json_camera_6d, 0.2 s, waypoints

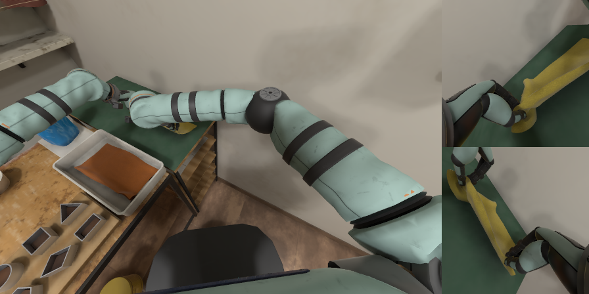R -178 -76 568, -2 55 83, 21 -81 54, 0, tips 14 31 104, 19 39 105, 4 37 105. L -344 -152 615, -2 55 84, -34 78 -52, 0, tips 14 -30 104, 16 -43 105, 6 -38 106. Base. Camera 497, 2 -55 -83
{"right": {"position": [-0.178, -0.076, 0.568], "rotation": [-0.978, -0.183, 0.103, 0.210, -0.812, 0.544], "gripper": 0.000, "thumb": [0.014, 0.031, 0.104], "index": [0.019, 0.039, 0.105], "middle": [0.004, 0.037, 0.105]}, "left": {"position": [-0.344, -0.152, 0.615], "rotation": [0.940, 0.297, -0.168, -0.340, 0.781, -0.523], "gripper": 0.000, "thumb": [0.014, -0.030, 0.104], "index": [0.016, -0.043, 0.105], "middle": [0.006, -0.038, 0.106]}, "base": [0.000, 0.000, 0.000]}

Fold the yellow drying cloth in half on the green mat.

{"right": {"position": [-0.192, -0.044, 0.570], "rotation": [-0.978, -0.183, 0.103, 0.210, -0.811, 0.546], "gripper": 0.000, "thumb": [0.015, 0.048, 0.097], "index": [0.016, 0.027, 0.099], "middle": [0.004, 0.032, 0.102]}, "left": {"position": [-0.359, -0.119, 0.617], "rotation": [0.940, 0.295, -0.174, -0.342, 0.778, -0.527], "gripper": 0.000, "thumb": [0.015, -0.049, 0.097], "index": [0.016, -0.033, 0.100], "middle": [0.004, -0.032, 0.102]}, "base": [0.000, 0.000, 0.000]}
